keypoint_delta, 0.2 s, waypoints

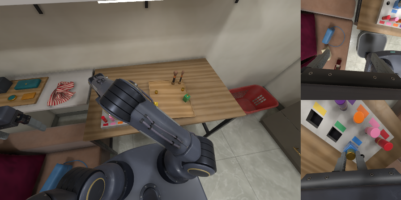R -251 617 376, 0 100 0, -58 0 -81, 24. L -443 383 128, 0 100 0, 97 0 24, 110. Camera 705, 0 83 56, 100 0 0

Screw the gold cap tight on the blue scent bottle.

R500500500507500509493500490 L500500500500500500500500500
